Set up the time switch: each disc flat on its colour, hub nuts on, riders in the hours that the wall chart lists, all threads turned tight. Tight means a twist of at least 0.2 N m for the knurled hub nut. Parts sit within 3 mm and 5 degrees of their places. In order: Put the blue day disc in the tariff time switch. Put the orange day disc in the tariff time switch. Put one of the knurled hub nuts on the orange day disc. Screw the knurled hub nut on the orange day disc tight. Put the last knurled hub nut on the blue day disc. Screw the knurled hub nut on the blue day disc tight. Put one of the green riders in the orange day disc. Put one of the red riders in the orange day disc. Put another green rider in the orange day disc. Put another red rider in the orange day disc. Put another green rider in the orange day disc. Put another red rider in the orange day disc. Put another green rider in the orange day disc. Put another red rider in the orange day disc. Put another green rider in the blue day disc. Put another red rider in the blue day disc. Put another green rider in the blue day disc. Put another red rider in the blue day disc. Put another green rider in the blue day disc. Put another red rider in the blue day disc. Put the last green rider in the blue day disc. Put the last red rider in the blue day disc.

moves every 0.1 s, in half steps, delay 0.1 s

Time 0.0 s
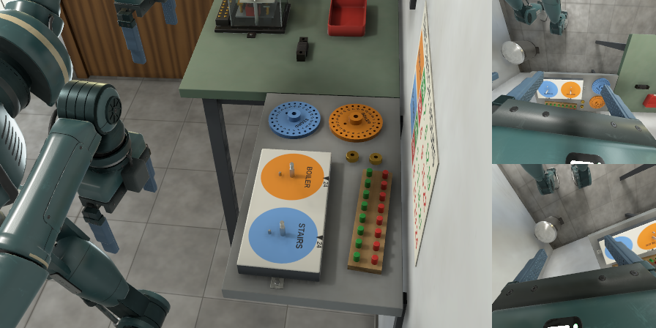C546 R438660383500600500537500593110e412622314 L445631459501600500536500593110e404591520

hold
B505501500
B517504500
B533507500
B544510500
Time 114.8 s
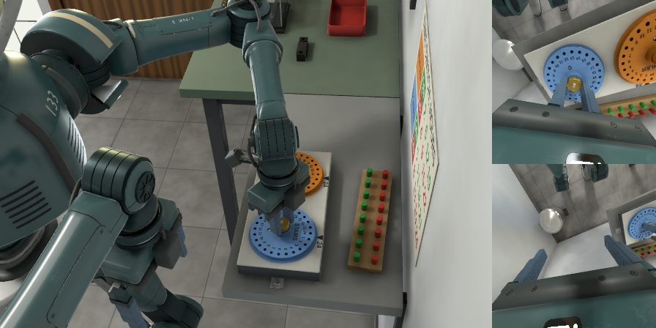C546 R452660352500600500537500593110e418618286 L495703410500600500568500573025e483641483

L500500500502502501510
L500500500502502501508
L500500500500500500500
hold
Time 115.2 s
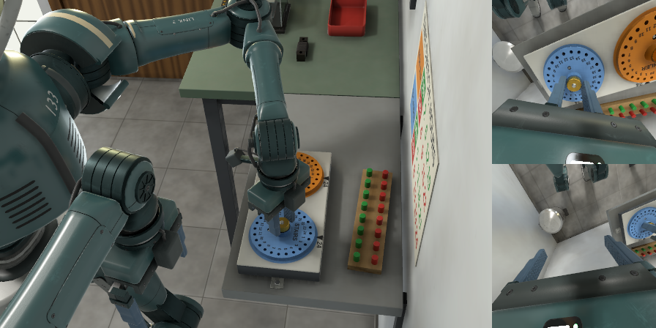C546 R452660352500600500537500593110e418618286 L495703410500600500569500573033e483641483

L500500500500494500500
L500500500500468500500
L500500500500438500500e501498498
L500500500500424500500
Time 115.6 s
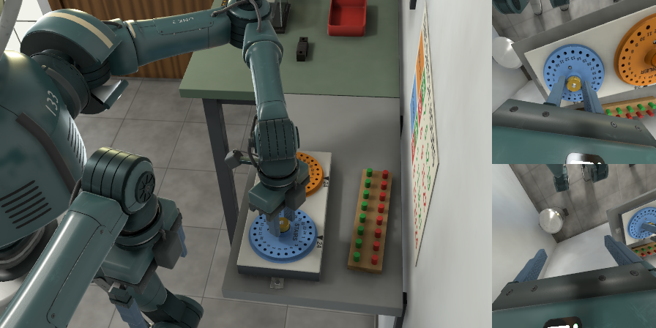C546 R452660352500600500537500593110e418618286 L495703410500600500560500580033e483641483

L500500500500420500500
L500500500500420500500
L500500500501426498500
L500500500501454498500
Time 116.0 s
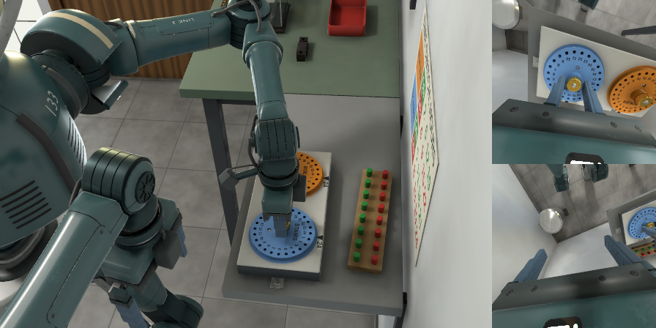C546 R452660352500600500537500593110e418618286 L495703410500600500498500600033e483642483

hold
hold
L500500500499500502480
hold
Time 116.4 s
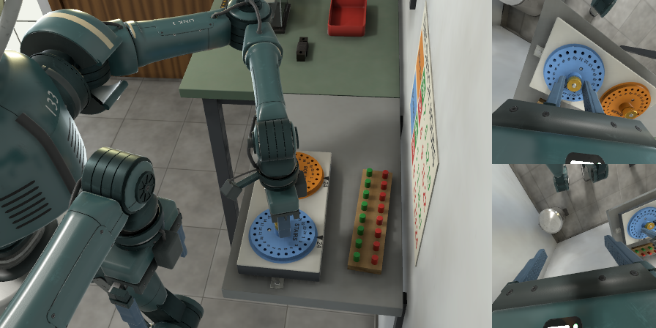C546 R452660352500600500537500593110e418618286 L495703410501600500485500599033e483642483

hold
L500500500
hold
hold
L500500500500516500500
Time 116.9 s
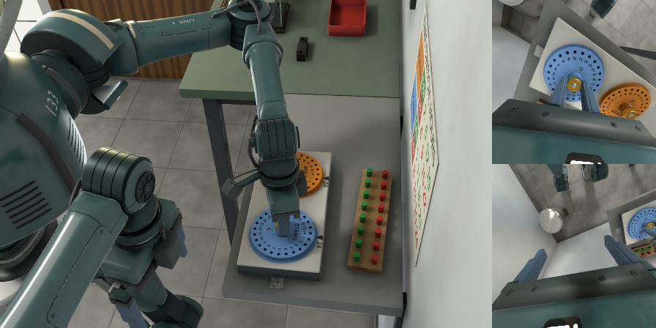C546 R452660352500600500537500593110e418618286 L495703410500600500484500599026e483642483

L500500500500530500500
L500500500500498500500
hold
hold
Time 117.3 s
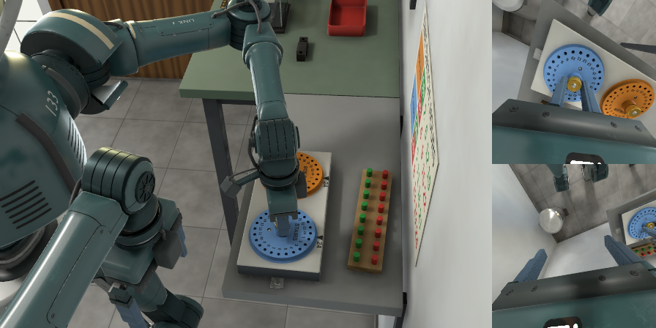C546 R452660352500600500537500593110e418618286 L495703410500600500488500599026e483642483

L500500500500498500500
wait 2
L500500500500510500500
L500500500500522500500
L500500500500530500500
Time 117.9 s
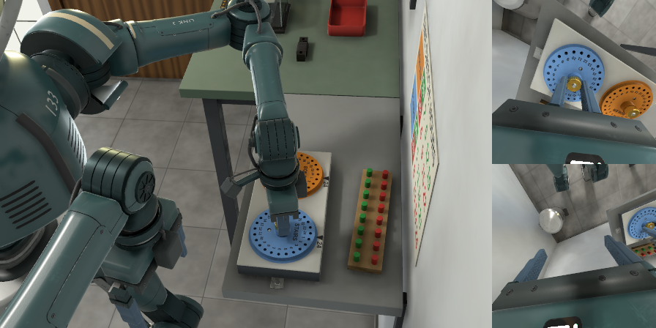C546 R452660352500600500537500593110e418618286 L495703410500600500493500600026e483642483

L500500500500532500500
L500500500500522500500
hold
hold
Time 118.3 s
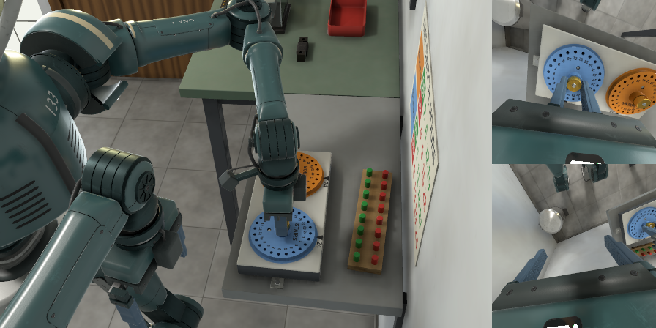C546 R452660352500600500537500593110e418618286 L495703410500600500511500599026e483642483

L500500500500512500500
L500500500500524500500
L500500500500528500500
L500500500500526500500
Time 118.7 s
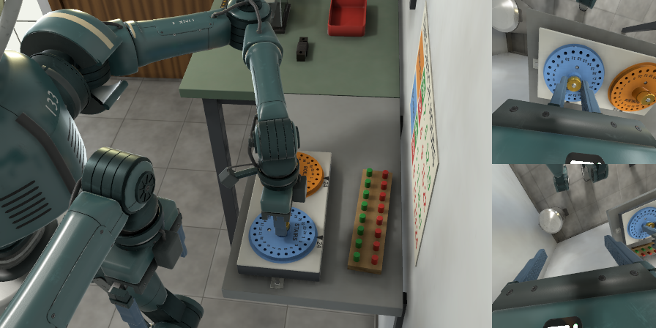C546 R452660352500600500537500593110e418618286 L495703410500600500522500598026e483642483

L500500500500518500500
hold
hold
L500500500500512500500
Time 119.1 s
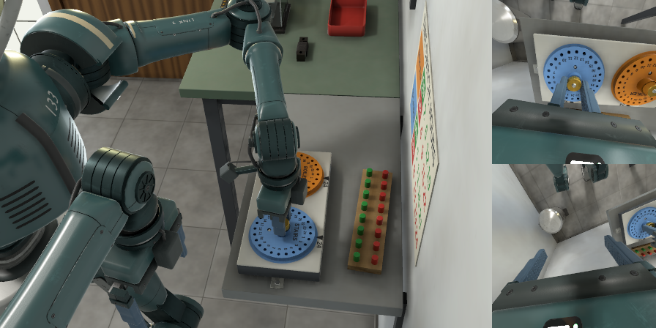C546 R452660352500600500537500593110e418618286 L495703410500600500531500595025e483642483

L500500500500520500500
L500500500500516500500
hold
hold
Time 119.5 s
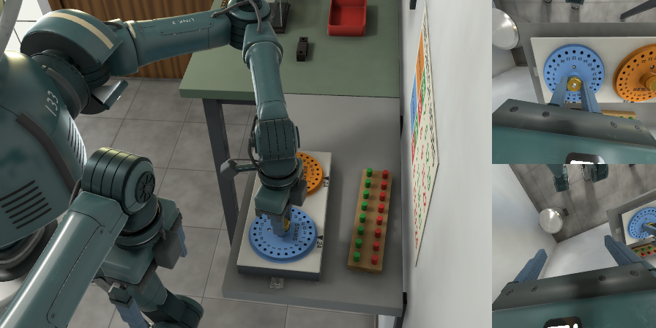C546 R452660352500600500537500593110e418618286 L495703410500600500540500592026e483642483

L500500500500514500500
L500500500500526500500
L500500500500520500500
L500500500500508500500
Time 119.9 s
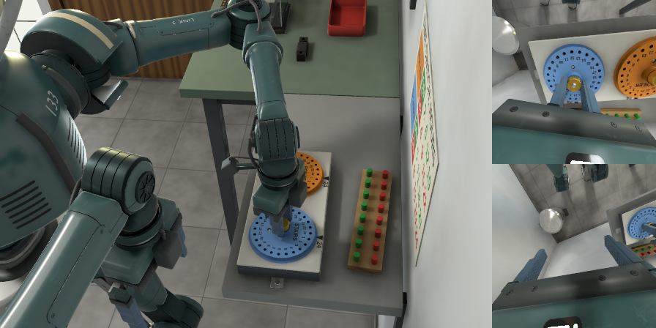C546 R452660352500600500537500593110e418618286 L495703410500600500550500587026e483642483

hold
hold
L500500500500502500510
L500500500500502500507
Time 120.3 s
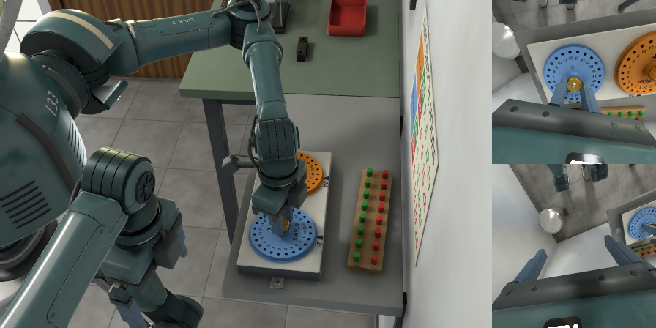C546 R452660352500600500537500593110e418618286 L495703410500600500551500586026e483642483

hold
hold
L500500500500476500500
L500500500500434500500
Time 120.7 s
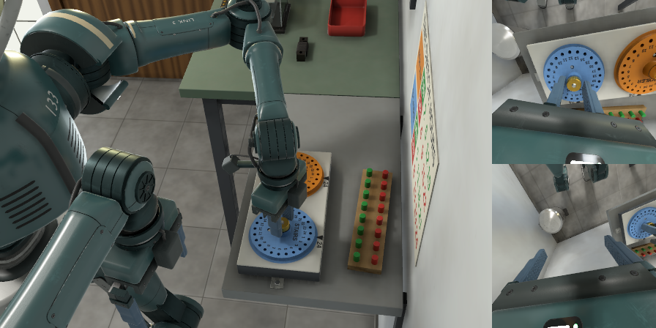C546 R452660352500600500537500593110e418618286 L495703410500600500550500587033e483642483

L500500500500406500500e500500500
L500500500500398500500
L500500500500398500500
L499500502502396501500
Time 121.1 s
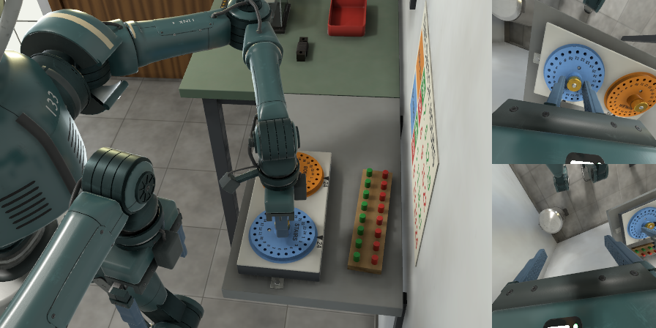C546 R452660352500600500537500593110e418619286 L495703410500600500484500599033e483642483

L499500502502396501500
L500500500500398500500
L501500498501398498500
L500500500501398498500e500500500
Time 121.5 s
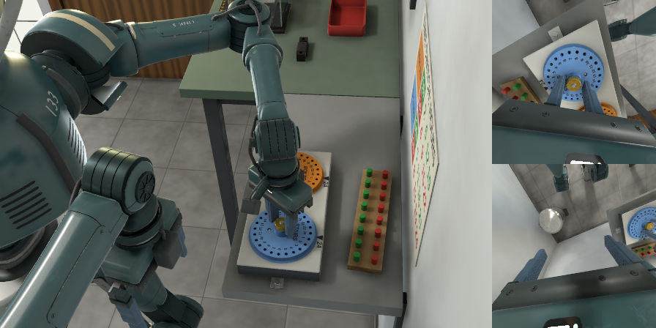C546 R452660352500600500537500593110e418619286 L495703410499600500425499566033e483644483

L500500500500398500500
L500500500500396500500
L500500500500396500500
L500500500500398500500
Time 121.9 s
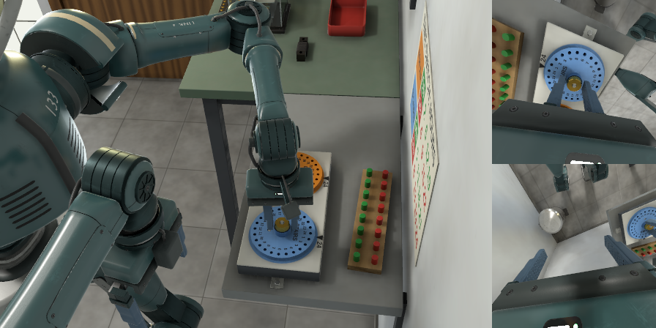C546 R452660352500600500537500593110e418618286 L495703410500600500401500484033e483645483

L500500500501398498500
L500500500501398498500
L500500500500398500500e500500500
L500500500500396500500
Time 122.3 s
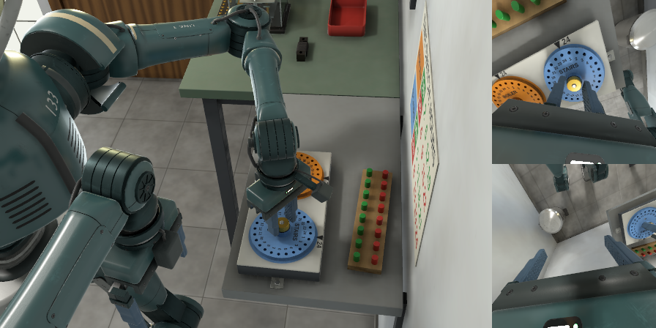C546 R452660352500600500537500593110e418619286 L495703410500600500441500419033e482647484

L500500500500396500500
L498500499500398500500
L500500500502398501500
L501500498500398500500
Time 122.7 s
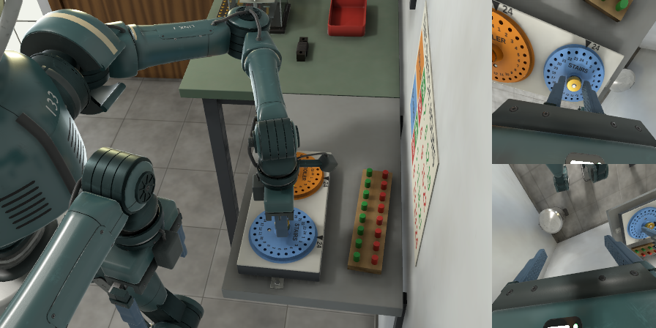C546 R452660352500600500537500593110e418619286 L495703410500600500505500400033e482648484

L501500498500398500500
L500500500500396500500
L500500500500396500500
L500500500500398500500e499500502
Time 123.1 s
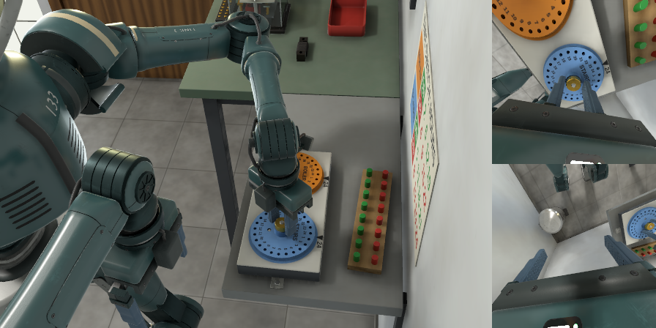C546 R452660352500600500537500593110e418618286 L495703410500600500574500433033e482650483

L500500500502422501500
L500500500500462500500
L500500500500490500500
hold
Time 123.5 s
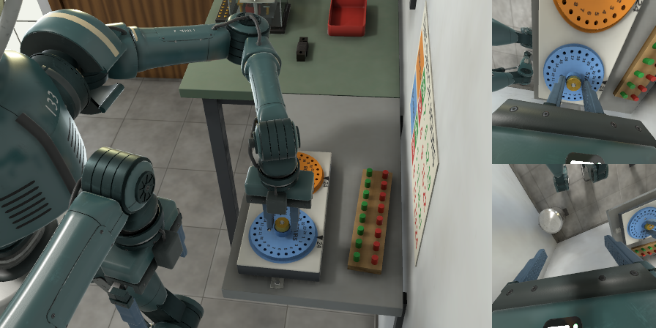C546 R452660352500600500537500593110e418618286 L495703410500600500598500482033e482650483

L500500500500500500480
hold
hold
hold
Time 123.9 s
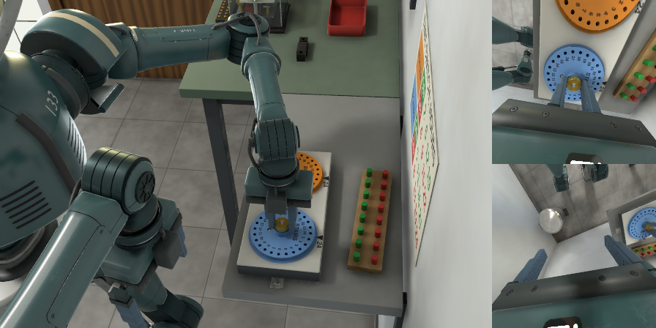C546 R452660352500600500537500593110e418618286 L495703410500600500599500483025e482651483

hold
hold
L500500500500522500500
L500500500500544500500
L500500500500496500500
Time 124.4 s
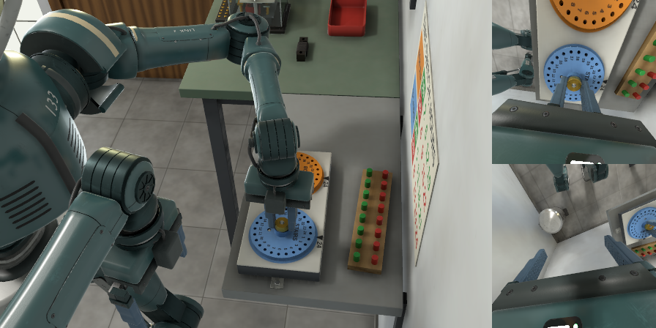C546 R452660352500600500537500593110e418618286 L495703410500600500595500468026e482650483

hold
hold
hold
hold
L500500500500510500500
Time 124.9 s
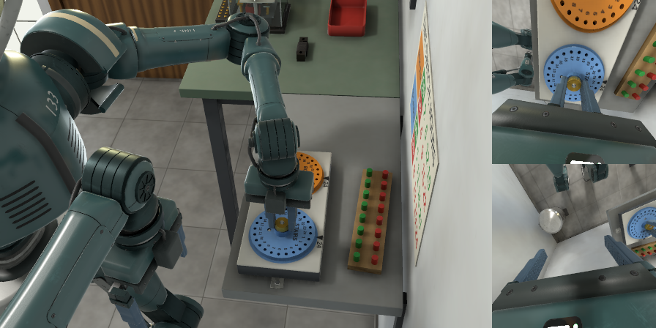C546 R452660352500600500537500593110e418618286 L495703410500600500598500478025e481651483

L500500500500522500500
L500500500500528500500
L500500500500528500500
L500500500500518500500
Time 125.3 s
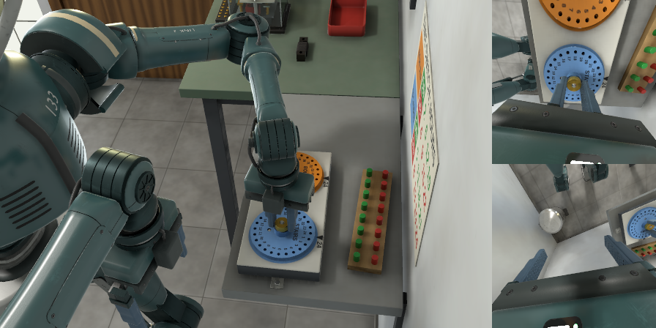C546 R452660352500600500537500593110e418618286 L495703410500600500593500462026e482650483

hold
hold
L500500500500516500500
L500500500500528500500
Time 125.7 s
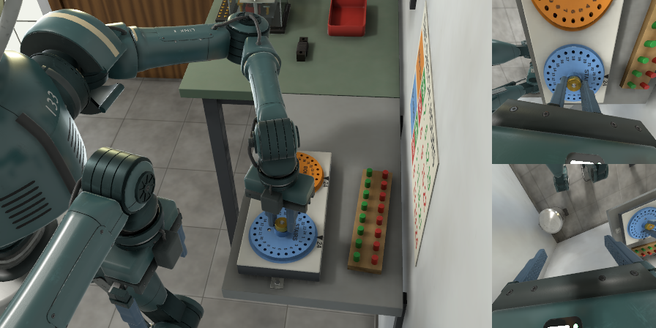C546 R452660352500600500537500593110e418618286 L495703410500600500591500459026e482650483

L500500500500520500500
L500500500500508500500
hold
hold
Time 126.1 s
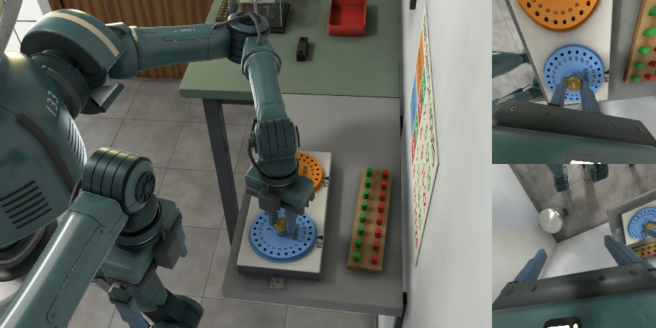C546 R452660352500600500537500593110e418618286 L495703410500600500585500448026e482650483

L500500500500510500500
L500500500500520500500
L500500500500524500500
L500500500500522500500
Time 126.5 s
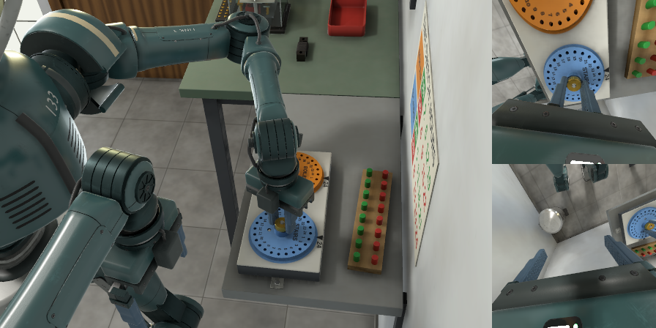C546 R452660352500600500537500593110e418618286 L495703410500600500578500438026e482650483

L500500500500514500500
hold
hold
L500500500500516500500
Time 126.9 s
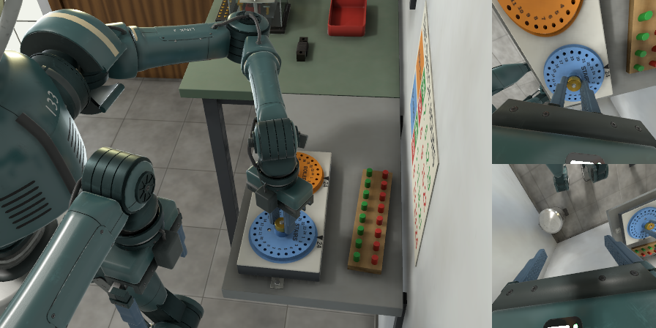C546 R452660352500600500537500593110e418618286 L495703410500600500575500434025e482650483

L500500500500530500500
L500500500500524500500
hold
hold
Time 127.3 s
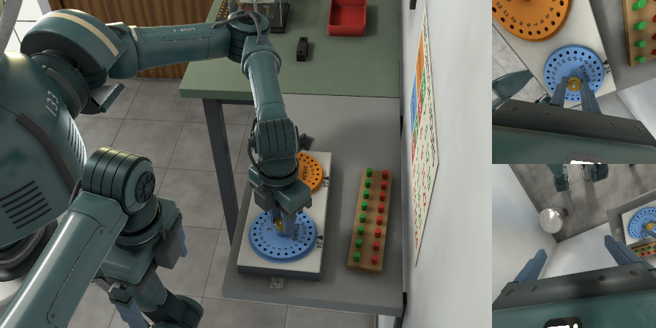C546 R452660352500600500537500593110e418618286 L495703410500600500565500424026e482650483

L500500500500502500510
L500500500500502500508
hold
hold
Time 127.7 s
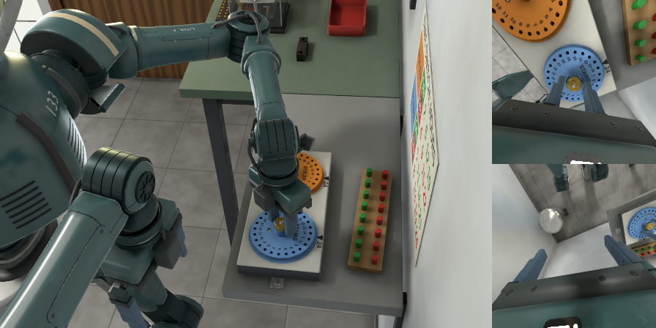C546 R452660352500600500537500593110e418618286 L495703410500600500564500423034e482650483

L500498500
L500490500
L500478500499508502486
L503462503499544502500
L510452508499584502500
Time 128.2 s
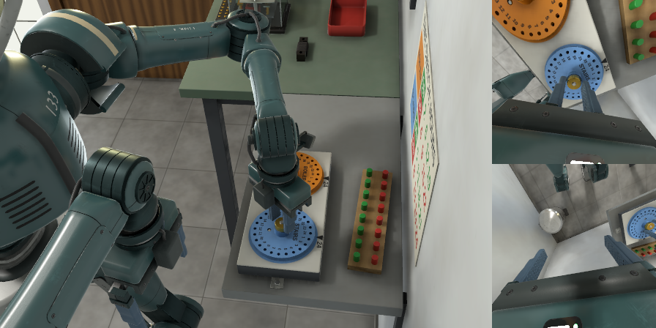C546 R452660352500600500537500593110e418618286 L495700410499600500559500419021e482648484

L523452519499602502500e501468511
L536458529499604502500e497470516
L546470539499604502500e493478521
L549482542499606502500e493482519
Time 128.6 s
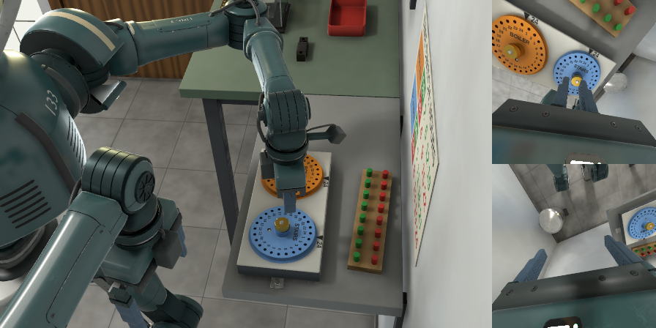C546 R452660352500600500537500593110e418618286 L499691414498600500497500400020e482643486

L551490543500606500500
L553494544500606500500
L555500544502606501500
L555506544502606501500
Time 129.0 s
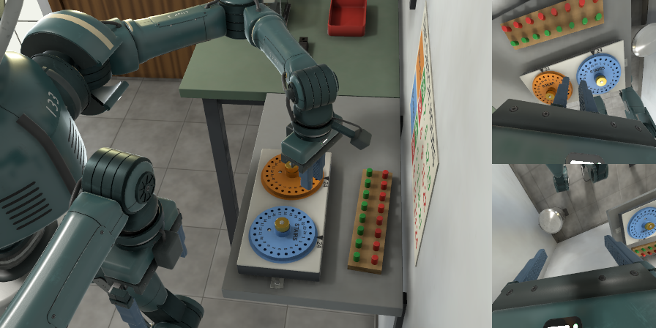C546 R452660352500600500537500593110e418619286 L512688425498600502420500440020e480640491

L553510544502608501500
L553512544500608500500
L551518543500606500500
L551522541503606499500
